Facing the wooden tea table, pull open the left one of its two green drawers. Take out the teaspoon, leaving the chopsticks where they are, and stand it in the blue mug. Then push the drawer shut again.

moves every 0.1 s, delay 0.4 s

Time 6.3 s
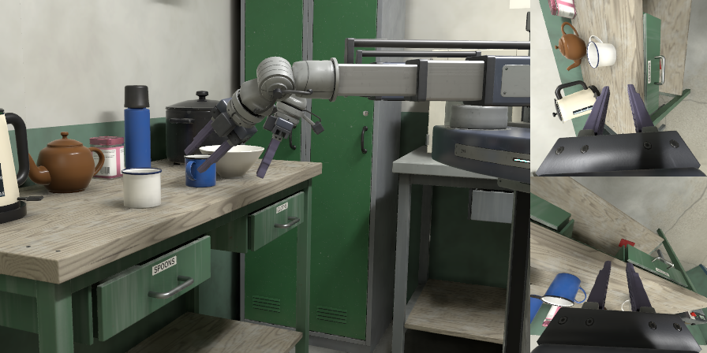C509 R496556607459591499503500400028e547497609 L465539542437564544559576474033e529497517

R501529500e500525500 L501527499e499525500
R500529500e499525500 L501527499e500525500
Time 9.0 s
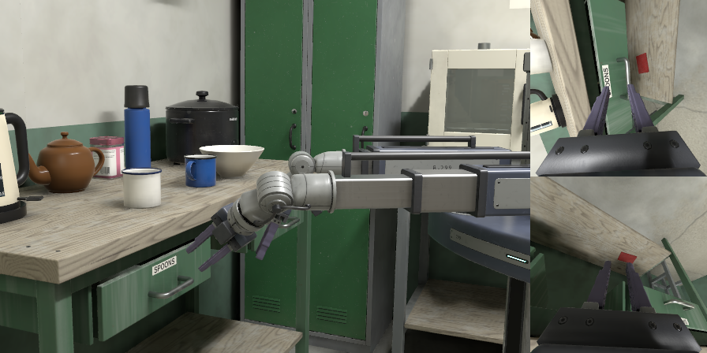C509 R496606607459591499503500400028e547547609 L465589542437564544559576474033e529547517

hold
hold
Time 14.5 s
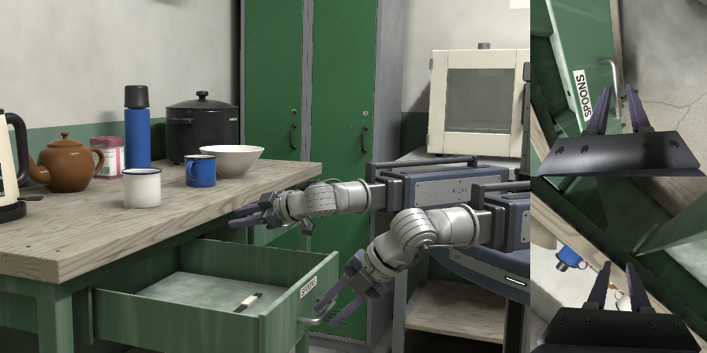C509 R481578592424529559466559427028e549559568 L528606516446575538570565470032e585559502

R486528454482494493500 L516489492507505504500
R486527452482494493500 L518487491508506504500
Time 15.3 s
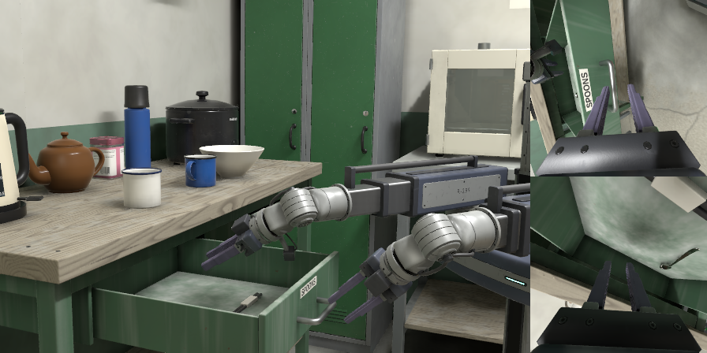C509 R468595556424557532483530406028e537559551 L535601512446567550564572472034e591559494

R502506475491498497500
R502503488495499498500
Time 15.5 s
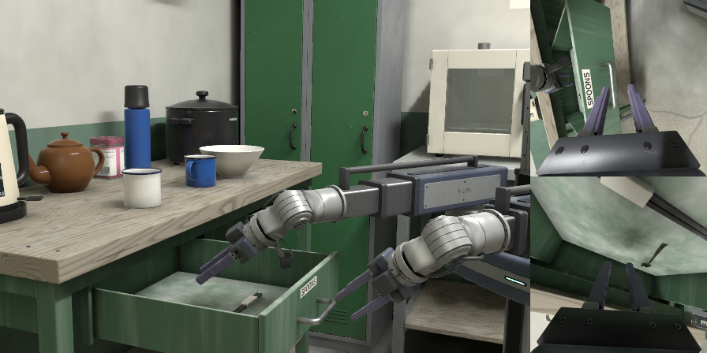C509 R467599545426564521488519402028e533559547 L538600511446565553562574473034e593559491

hold
hold
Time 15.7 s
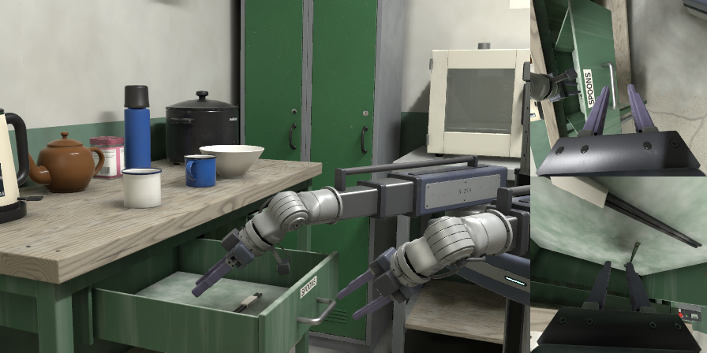C509 R466602535428569511492508401028e531559543 L538599511446564554562574474034e593559491

hold
R500499500
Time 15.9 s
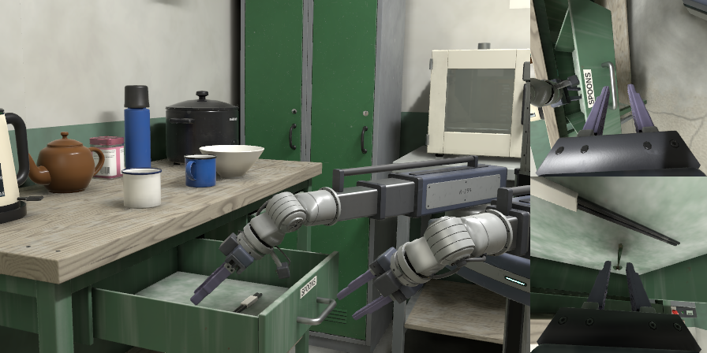C509 R466604530430571506493502400028e530559541 L538599511446564554562574474034e593559491

hold
hold
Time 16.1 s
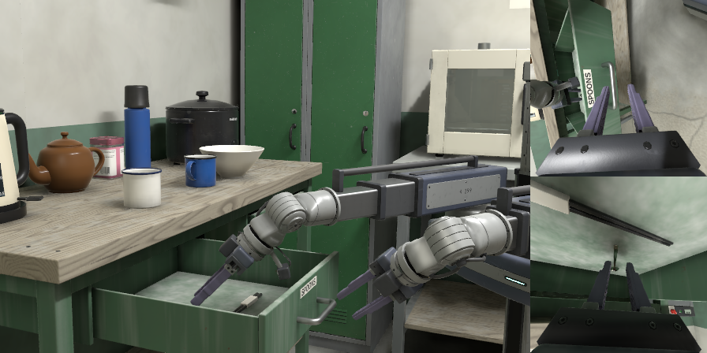C509 R467604529431572504494500400028e530559541 L538599511446564554562574474034e593559491

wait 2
R497501502500500499500
R493504503500500497500
R490509505499500494500
R489512505499500491500
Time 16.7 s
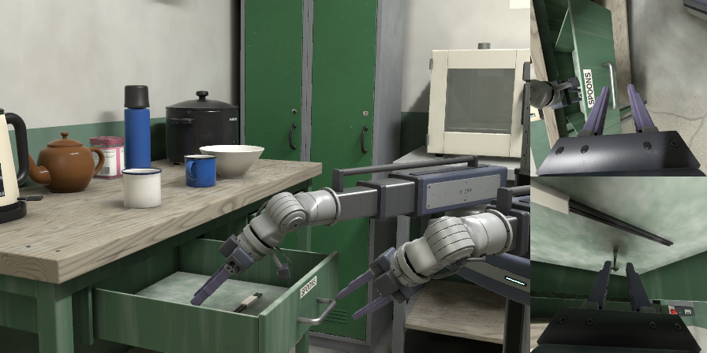C509 R467604529431572504494500400028e530559541 L538599511446564554562574474034e593559491

R491513505499500490500 L500499501
R495512502499500491500
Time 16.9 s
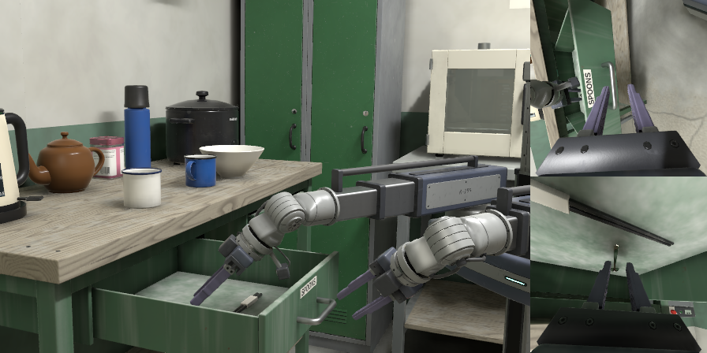C509 R466605529431573504494500400028e530559541 L538599511446564554562574474034e593559491

R498509501500500493500
R499506501500500495500
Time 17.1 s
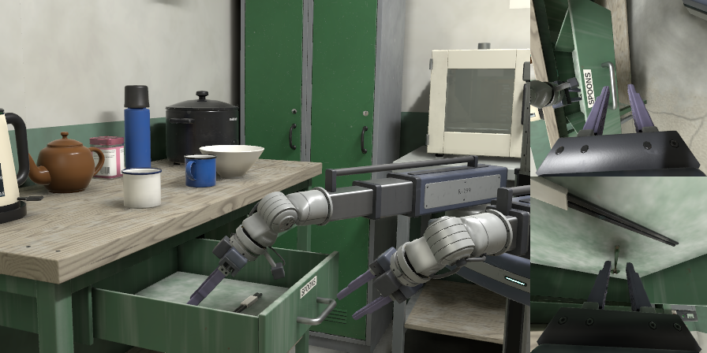C509 R464607530435576504494500400028e527559541 L538599511446564554562574474034e593559491

R500503501500500497500
hold
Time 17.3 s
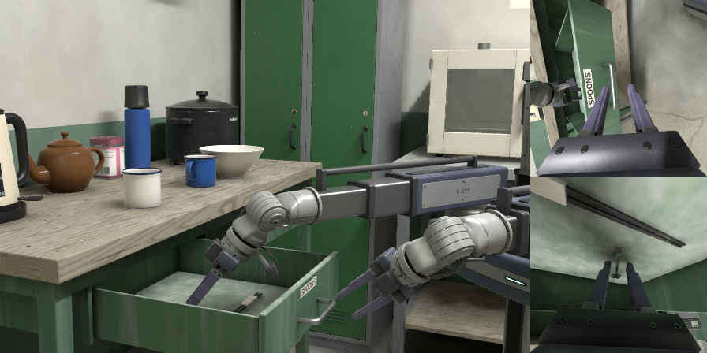C509 R462609531440580504494500400028e522559542 L538599511446564554562574474034e593559491

hold
R500499500500500500472
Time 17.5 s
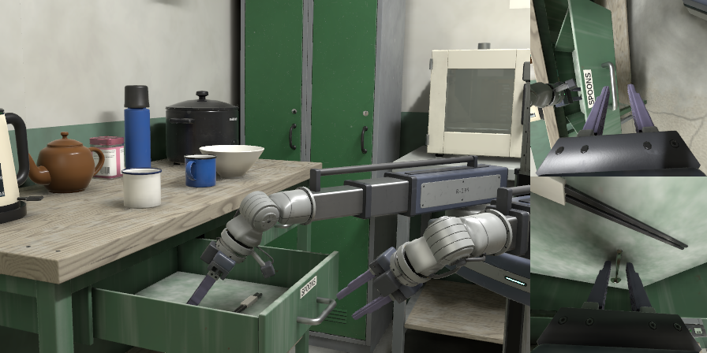C509 R462611531444582504494500400028e519559542 L538599511446564554562574474034e593559491

hold
hold
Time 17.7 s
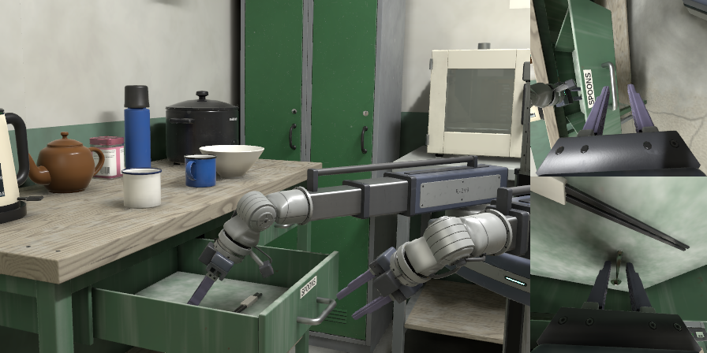C509 R462611531445584503494500400028e517559542 L538599511446564554562574474034e593559491

hold
hold
hold
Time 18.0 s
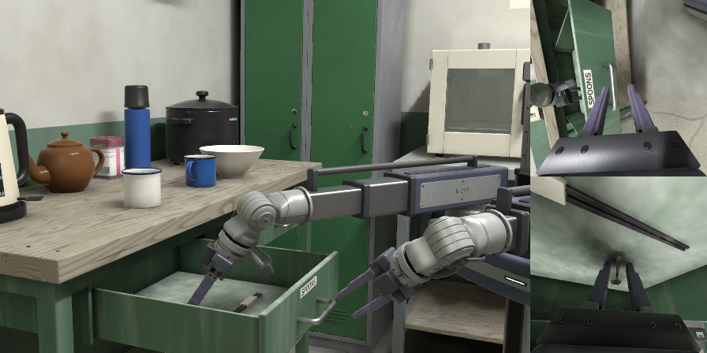C509 R462611531445583503494500400028e517559542 L538599511446564554562574474034e593559491

hold
R501498502502498501500
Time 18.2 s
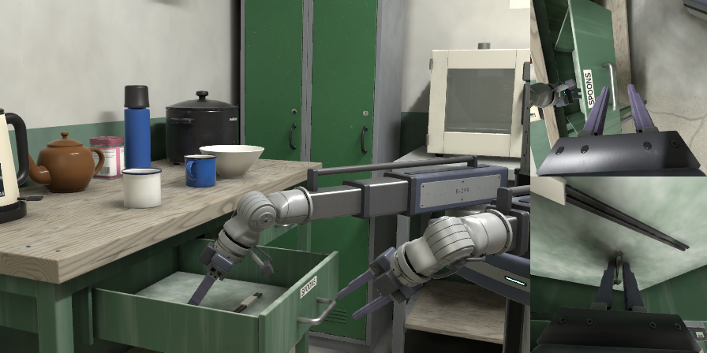C509 R462611531445583503494500400010e517559542 L538599511446564554562574474034e593559491

R502496504504496503500
R503492507507493505500
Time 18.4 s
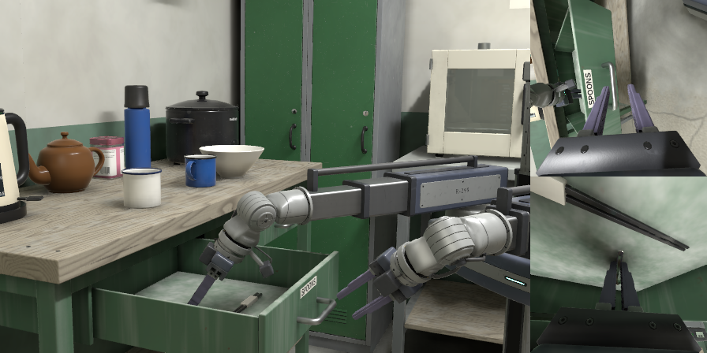C509 R462611531445583503494500400007e517559542 L538599511446564554562574474034e593559491

R505489509510490507500
R506487511513489508500
R507486512515488508500
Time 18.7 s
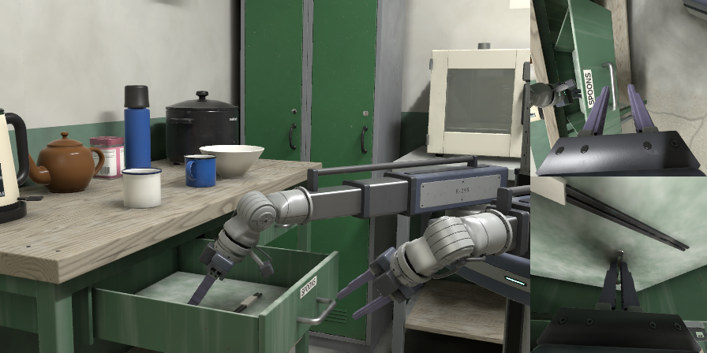C509 R462611531445583504494501400007e518559542 L538599511446564554562574474034e593559491

R507486512516489508500
R507485512517489507500
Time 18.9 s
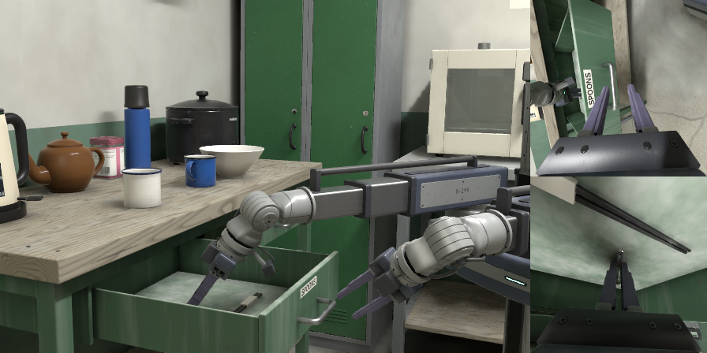C509 R462610532442582505499505400007e520559543 L538599511446564554562574474034e593559491

R507484512517490507500
R506484512517490507500
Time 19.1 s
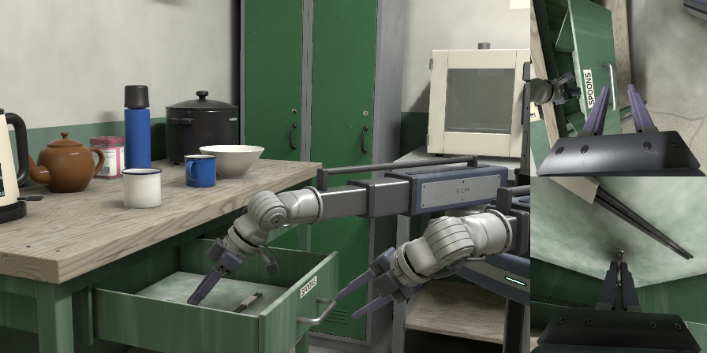C509 R464608534438578506506513401007e523559544 L538599511446564554562574474034e593559491

R507484512517491506500
R507484512518492506500
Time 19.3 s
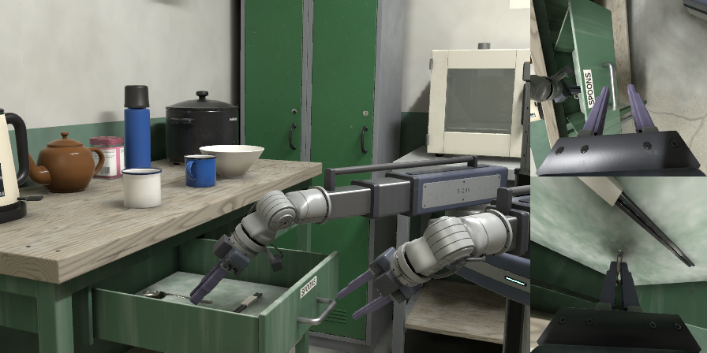C509 R465606537433574510513524404007e527559545 L538599511446564554562574474034e593559491

R507483512519492505500
R507483512519492505500
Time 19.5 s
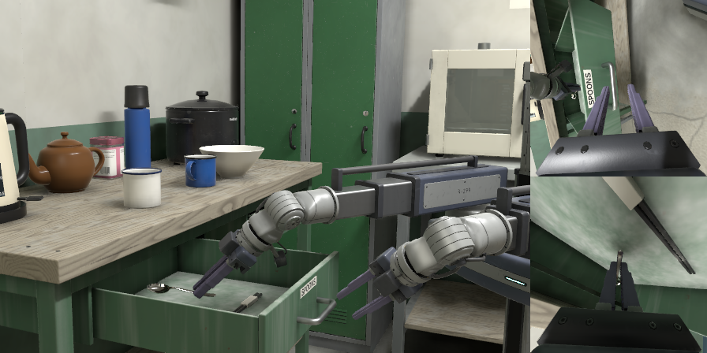C509 R466603539429569513518535408007e531559545 L538599511446564554562574474034e593559491

R507483512519493504500
R507482512519494504500
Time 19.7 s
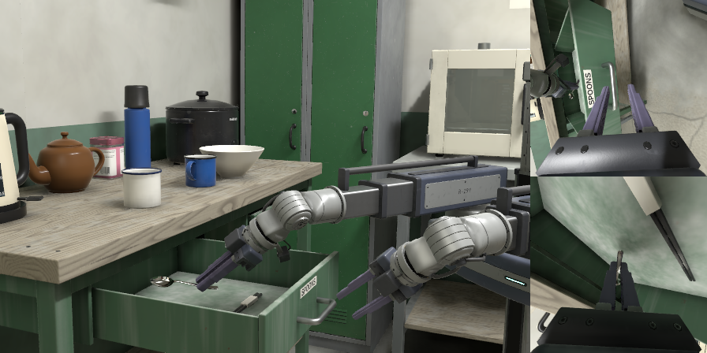C509 R467600541426565516522546414007e534559546 L538599511446564554562574474034e593559491

R507482512519494504500
R507482512520495503500
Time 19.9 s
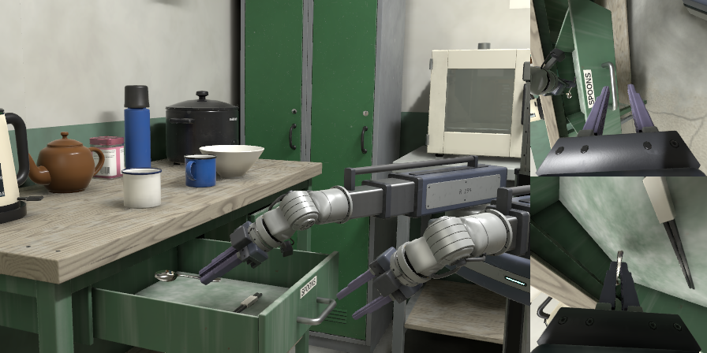C509 R469597543422560520525557422007e537559546 L538599511446564554562574474034e593559491

R507482512520495503500
R507481511520496503500
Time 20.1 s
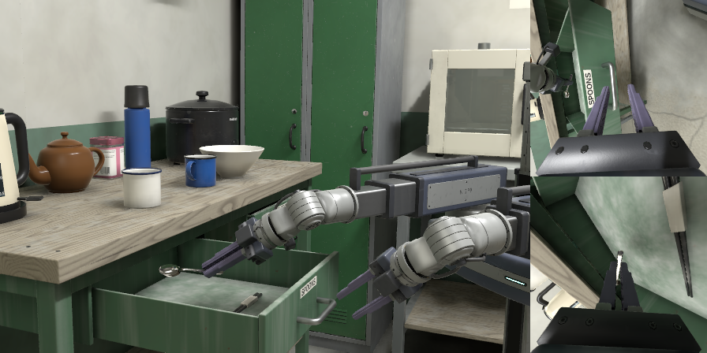C509 R470594546420555523527567431007e540559547 L538599511446564554562574474034e593559491

R507481511520496502500
R507481511521497502500
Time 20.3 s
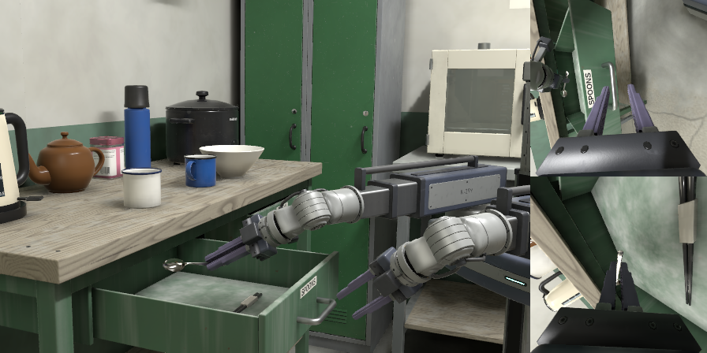C509 R471590548417550526527576441007e543559547 L538599511446564554562574474034e593559491

R507481512521498501500
R508481512521499501500
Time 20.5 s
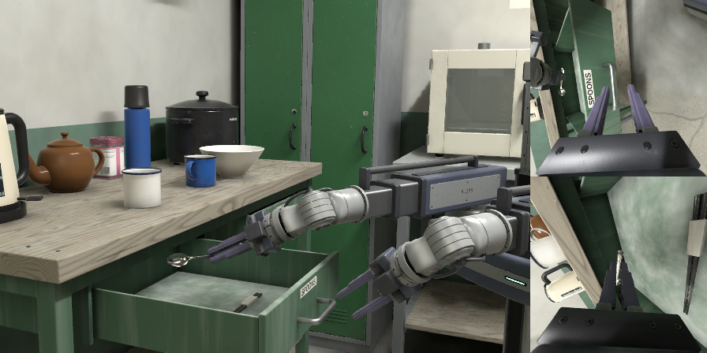C509 R473587550416545530528584453007e545559547 L538599511446564554562574474034e593559491

R508481511520499500500
R507481511520499500500
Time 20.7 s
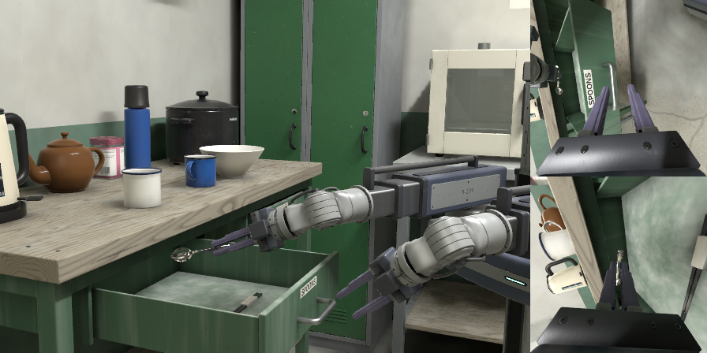C509 R474584552414539533528590465007e547559547 L538599511446564554562574474034e593559491

R507481511520500500500
R507481511521500499500
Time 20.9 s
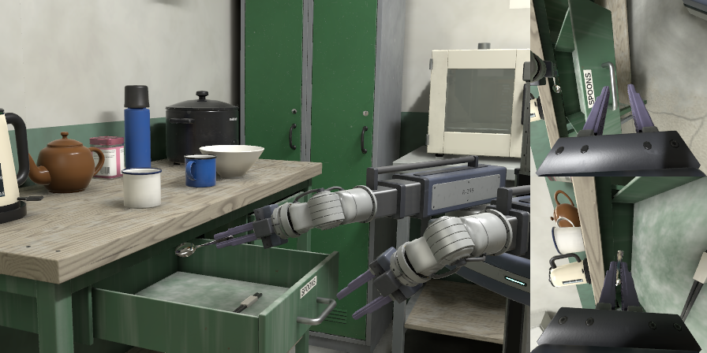C509 R476580555413534537528594479007e549559548 L538599511446564554562574474034e593559491

R508481511521501499500
R508481511521501498500
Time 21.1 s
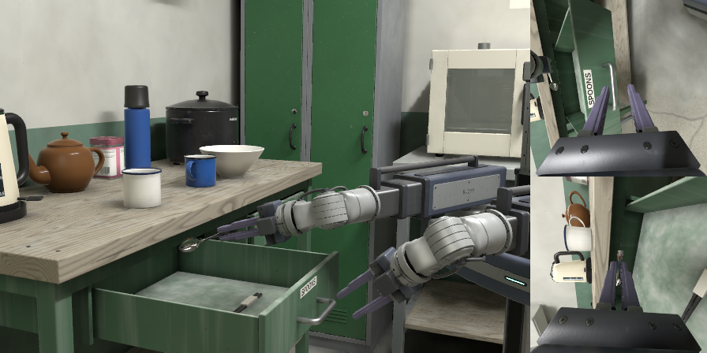C509 R477577557413528540528596493007e551559548 L538599511446564554562574474034e593559491

R508481511521502498500
R507481511520502498500
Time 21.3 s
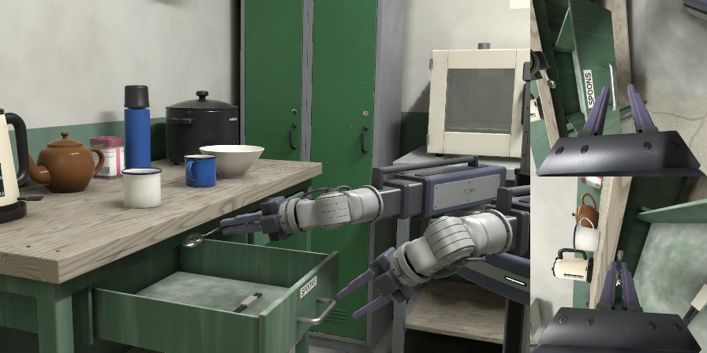C509 R478573559413523543528596506007e552559548 L538599511446564554562574474034e593559491

R507481510520503498500
R507483510518503498500
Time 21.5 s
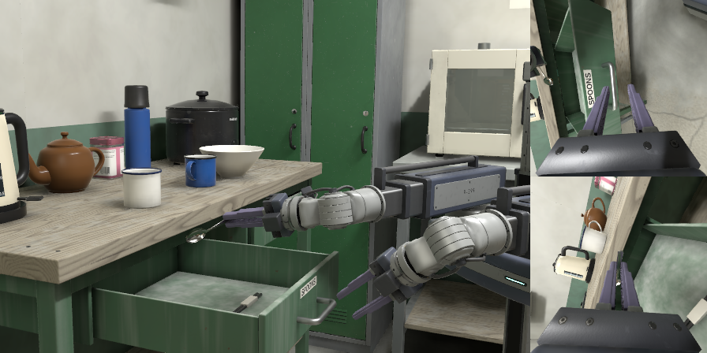C509 R480570561413517546529594519007e553559548 L538599511446564554562574474034e593559491

R505486507514503498500
R504490505510502499500
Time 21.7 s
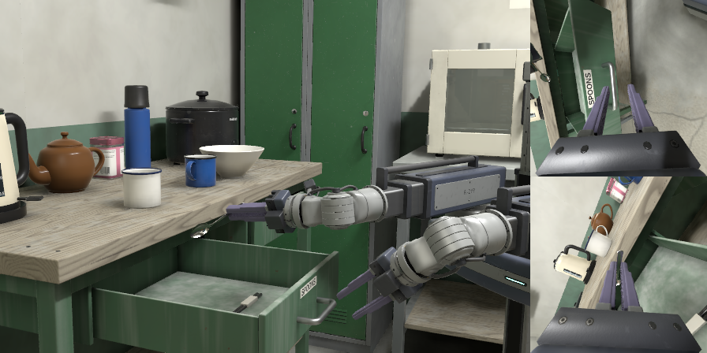C509 R481567563414512549530590532007e554559549 L538599511446564554562574474034e593559491

hold
hold
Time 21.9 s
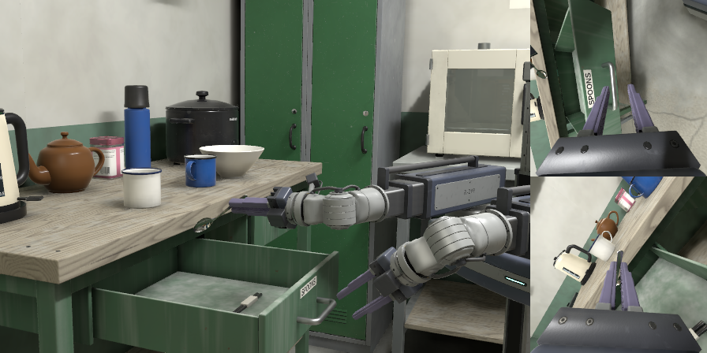C509 R483563565415506552532585543007e555559549 L538599511446564554562574474034e593559491

hold
hold
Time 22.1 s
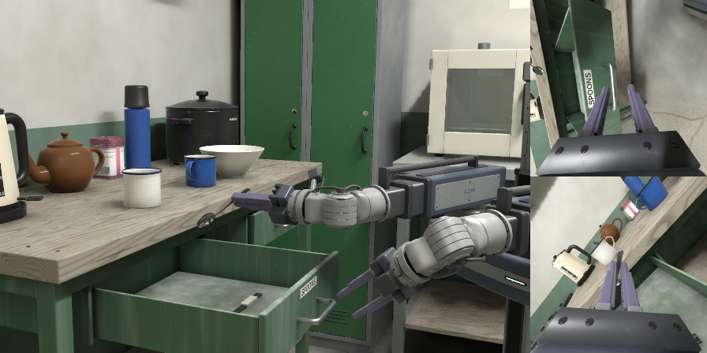C509 R484560567416502554534579551007e555559549 L538599511446564554562574474034e593559491

hold
R499500501
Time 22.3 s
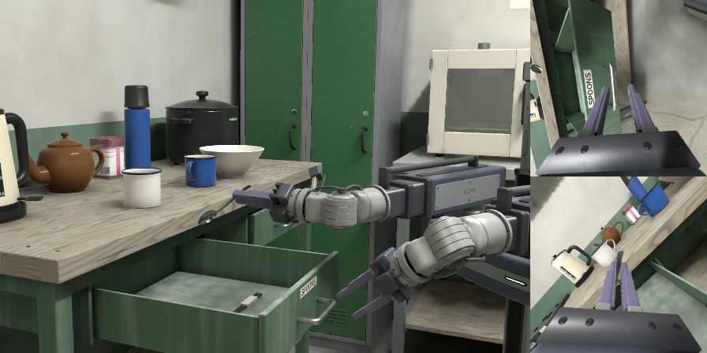C509 R484559567416500555535577554007e555559549 L538599511446564554562574474034e593559491

hold
R499500501500500500500
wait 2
R500497500 L500498500
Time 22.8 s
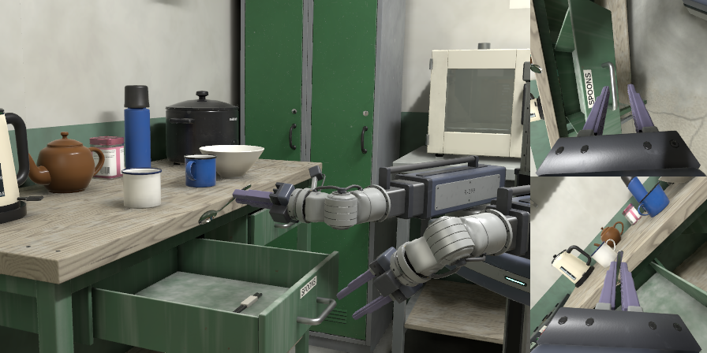C509 R484559567416500555535577554007e555559549 L538599511446564554562574474034e593559491

R501491500e501492500 L500491500e500492500
R501482500e501483500 L500482500e500483500
R500474501e500477501 L500474500e501477499
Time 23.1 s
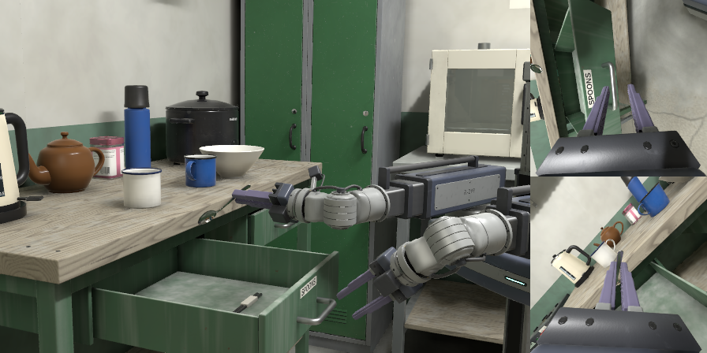C509 R484559567416500555535577554007e555559549 L538599511446564554562574474034e593559491

R500469501e500475500 L500469500e501475498
R500468500e500475500 L500468500e502475498
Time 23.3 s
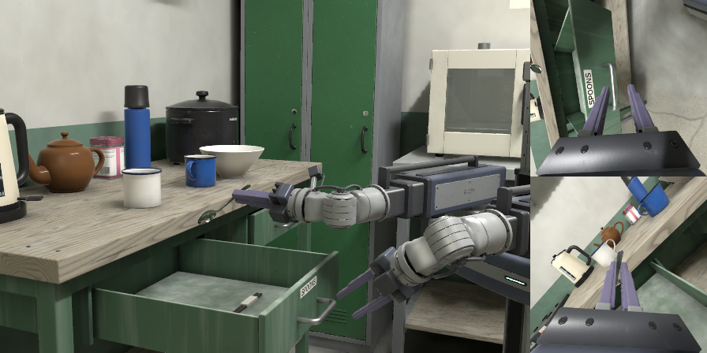C509 R484559567416500555535577554007e555559549 L538599511446564554562574474034e593559491

R500470500e500475500 L500470500e501475499
R500473500e500475500 L500473501e500475500
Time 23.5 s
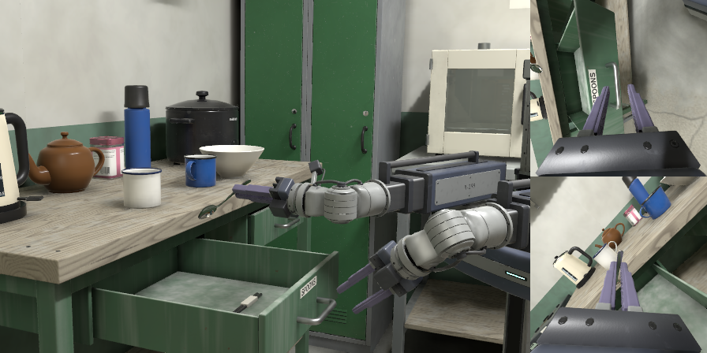C509 R484555567416500555535577554007e555556549 L538595511446564554562574474034e593556491

R500479500e500476500 L500479501e498476502
R500488500e500485500 L500487501e499485501
